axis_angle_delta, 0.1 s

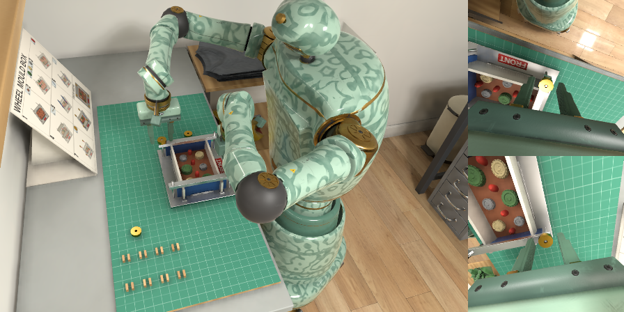R 506 -77 96, 0 0 -100, 100 1 0, 42. L 345 89 94, 0 0 -100, -10 100 0, 42. Base. Camera 598 775 867, -25 -67 -70, -95 29 6

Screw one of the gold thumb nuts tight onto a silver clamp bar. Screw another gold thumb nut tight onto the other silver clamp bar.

right position: 0.0 0.1 -0.1; rotation: 0.00 0.00 1.00 30.5
left position: 0.0 -0.1 0.0; rotation: -0.01 0.00 1.00 30.5
base: 0.0 0.0 0.0
